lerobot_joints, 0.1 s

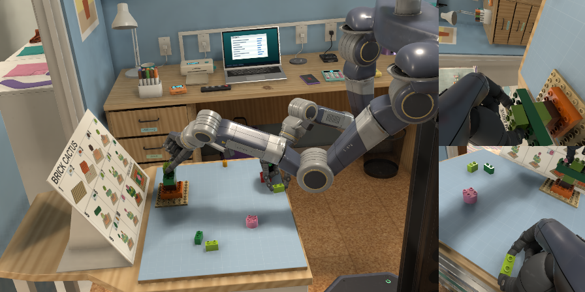R joints -17 -2 -13 119 5 -75 27, 371 19 862, -7 38 -92, 98 19 0, 15, tips 15 25 124, 16 66 126, 7 44 63, -10 41 57, -21 41 52. L joints -15 50 5 61 28 -69 -94, 682 -8 942, 65 0 -76, 0 100 0, 14, tips 13 -26 124, 15 -66 125, 6 -45 63, -10 -43 57, -21 -42 52. Torso joints 571. Base. Camera 518 1197 1606, 1 -89 -45, -100 3 -8
{"right_j1.pos": -17.0, "right_j2.pos": -1.8, "right_j3.pos": -13.4, "right_j4.pos": 119.1, "right_j5.pos": 4.8, "right_j6.pos": -75.1, "right_j7.pos": 27.4, "right_grip.pos": 16, "right_thumb_x.pos": 14.9, "right_thumb_y.pos": 24.9, "right_thumb_z.pos": 124.3, "right_index_x.pos": 15.7, "right_index_y.pos": 66.5, "right_index_z.pos": 125.5, "right_middle_x.pos": 6.8, "right_middle_y.pos": 44.1, "right_middle_z.pos": 63.3, "right_ring_x.pos": -9.8, "right_ring_y.pos": 41.3, "right_ring_z.pos": 56.9, "right_little_x.pos": -21.4, "right_little_y.pos": 40.5, "right_little_z.pos": 51.5, "left_j1.pos": -14.8, "left_j2.pos": 50.3, "left_j3.pos": 4.7, "left_j4.pos": 61.0, "left_j5.pos": 28.3, "left_j6.pos": -69.1, "left_j7.pos": -93.8, "left_grip.pos": 15, "left_thumb_x.pos": 13.3, "left_thumb_y.pos": -26.2, "left_thumb_z.pos": 123.8, "left_index_x.pos": 15.1, "left_index_y.pos": -66.0, "left_index_z.pos": 125.3, "left_middle_x.pos": 6.5, "left_middle_y.pos": -44.6, "left_middle_z.pos": 63.4, "left_ring_x.pos": -10.2, "left_ring_y.pos": -42.9, "left_ring_z.pos": 56.9, "left_little_x.pos": -21.5, "left_little_y.pos": -41.7, "left_little_z.pos": 51.9, "t1.pos": 570.8, "forward.pos": 0.0, "left.pos": 0.0, "turn_left.pos": 0.0}

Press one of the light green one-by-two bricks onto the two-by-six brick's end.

{"right_j1.pos": -16.9, "right_j2.pos": -1.6, "right_j3.pos": -13.3, "right_j4.pos": 118.9, "right_j5.pos": 5.0, "right_j6.pos": -75.2, "right_j7.pos": 27.3, "right_grip.pos": 0, "right_thumb_x.pos": 15.8, "right_thumb_y.pos": 36.5, "right_thumb_z.pos": 122.2, "right_index_x.pos": 17.1, "right_index_y.pos": 54.7, "right_index_z.pos": 122.5, "right_middle_x.pos": 6.8, "right_middle_y.pos": 44.6, "right_middle_z.pos": 62.8, "right_ring_x.pos": -10.4, "right_ring_y.pos": 41.8, "right_ring_z.pos": 56.4, "right_little_x.pos": -21.0, "right_little_y.pos": 40.6, "right_little_z.pos": 51.3, "left_j1.pos": -14.7, "left_j2.pos": 49.9, "left_j3.pos": 4.7, "left_j4.pos": 59.4, "left_j5.pos": 28.6, "left_j6.pos": -68.0, "left_j7.pos": -94.7, "left_grip.pos": 0, "left_thumb_x.pos": 18.2, "left_thumb_y.pos": -58.8, "left_thumb_z.pos": 111.2, "left_index_x.pos": 21.0, "left_index_y.pos": -32.8, "left_index_z.pos": 110.3, "left_middle_x.pos": 6.4, "left_middle_y.pos": -44.7, "left_middle_z.pos": 63.8, "left_ring_x.pos": -10.4, "left_ring_y.pos": -42.9, "left_ring_z.pos": 56.6, "left_little_x.pos": -21.5, "left_little_y.pos": -41.7, "left_little_z.pos": 50.7, "t1.pos": 570.3, "forward.pos": 0.1, "left.pos": 0.0, "turn_left.pos": 0.0}
